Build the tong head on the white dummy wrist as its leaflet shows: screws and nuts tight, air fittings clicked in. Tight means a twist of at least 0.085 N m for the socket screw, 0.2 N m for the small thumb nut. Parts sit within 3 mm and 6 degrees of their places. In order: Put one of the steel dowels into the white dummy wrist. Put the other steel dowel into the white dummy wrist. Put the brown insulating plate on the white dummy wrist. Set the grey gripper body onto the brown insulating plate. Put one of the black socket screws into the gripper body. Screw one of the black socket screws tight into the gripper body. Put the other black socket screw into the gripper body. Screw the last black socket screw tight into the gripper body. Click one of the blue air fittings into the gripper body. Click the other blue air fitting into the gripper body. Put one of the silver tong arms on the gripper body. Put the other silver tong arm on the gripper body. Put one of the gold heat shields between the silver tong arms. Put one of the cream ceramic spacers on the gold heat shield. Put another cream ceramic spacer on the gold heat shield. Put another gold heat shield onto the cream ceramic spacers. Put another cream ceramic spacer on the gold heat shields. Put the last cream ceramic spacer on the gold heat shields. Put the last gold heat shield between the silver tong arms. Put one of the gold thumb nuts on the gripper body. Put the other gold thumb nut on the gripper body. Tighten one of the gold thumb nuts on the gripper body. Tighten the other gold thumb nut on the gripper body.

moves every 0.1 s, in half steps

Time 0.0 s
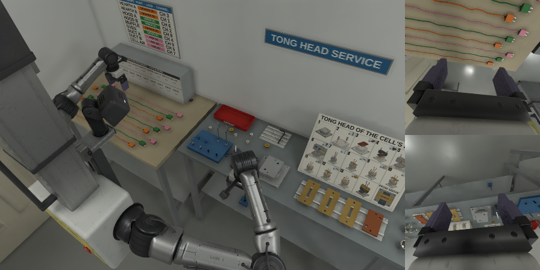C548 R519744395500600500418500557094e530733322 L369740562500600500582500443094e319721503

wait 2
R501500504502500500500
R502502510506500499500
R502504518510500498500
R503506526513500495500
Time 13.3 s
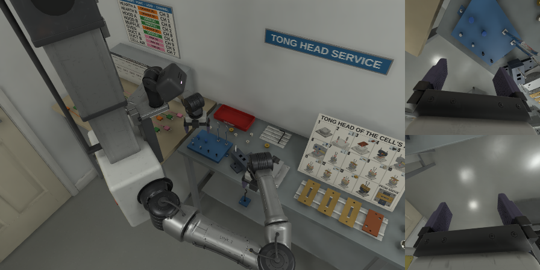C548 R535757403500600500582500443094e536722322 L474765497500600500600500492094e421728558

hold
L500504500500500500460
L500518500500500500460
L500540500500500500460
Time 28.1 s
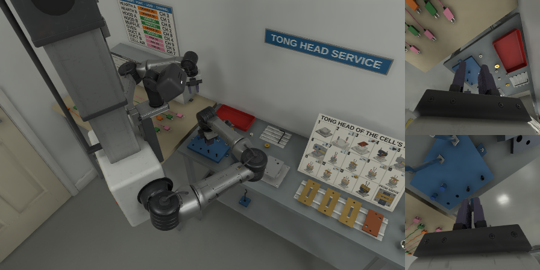C548 R486778487500600500543501410008e530732417 L469749554500600500598500517028e389721562

R595482449
R596484451
R597488455
R599490456
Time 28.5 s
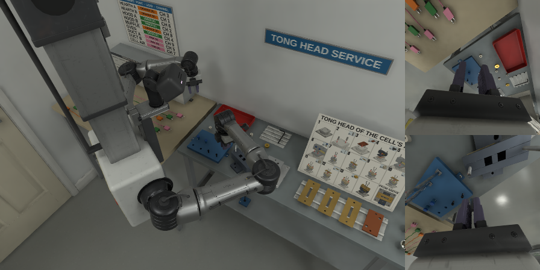C548 R506775477499600500543500410008e539730402 L469749554500600500598500517028e389721562

R602494460500502498500
R604498461
R603502466
R605504467500500500500
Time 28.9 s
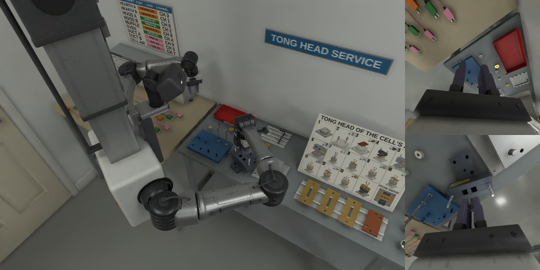C548 R530774468500600500542500409008e543728389 L469749554500600500598500517028e389721562

R605508474
R605514475
R604520480
R603524482
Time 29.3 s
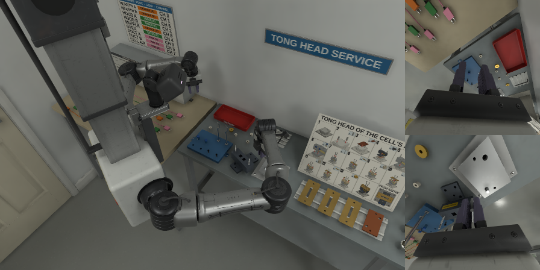C548 R552777463499600500542500409008e545729382 L469749554500600500598500517028e389721562

R596532488
R584538492
R559540498
R535534499
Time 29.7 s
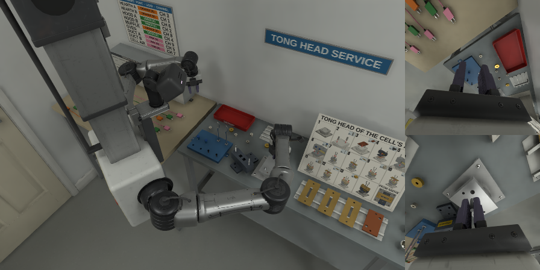C548 R567785461499600500542500409008e544732383 L469749554500600500598500517028e389721562

R513522501
hold
hold
hold
hold
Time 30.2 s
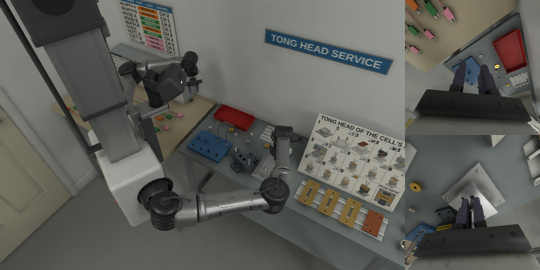C548 R568787462500600500542500409008e544733384 L469749554500600500598500517028e389721562

R500506502
R500512502
R500522502
R500526500
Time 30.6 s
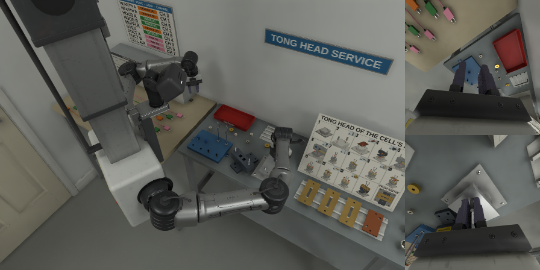C548 R568789462500600500542500409008e544734384 L469749554500600500598500517028e389721562

R500526500
R500522500
R500512500
hold
hold
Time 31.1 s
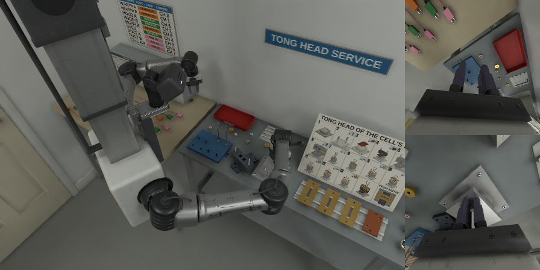C548 R568793462500600500542500409008e543736385 L469749554500600500598500517028e389721562

R500504500500500500514
R500504500500500500511
hold
hold
L500500500
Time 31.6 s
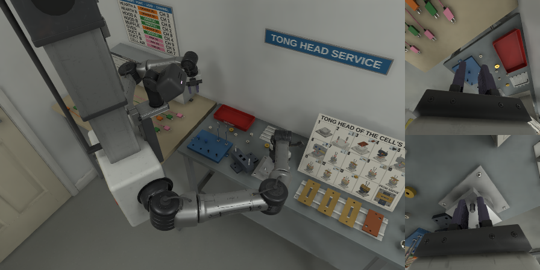C548 R568793462500600500542500409021e543737385 L468749554500600500598500517028e389721562

hold
R500488500
R500470500
R504456489
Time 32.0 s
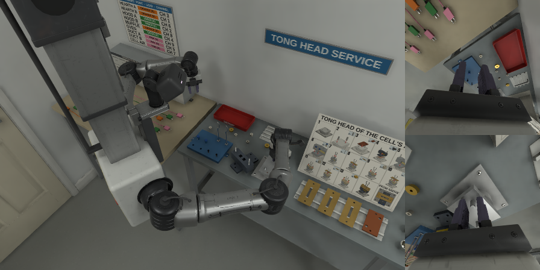C548 R568791462500600500542500409019e543735384 L468749554500600500598500517028e389721562

R506454470
R511458445500498500540
R515462417500498500540
R519468400500498500540
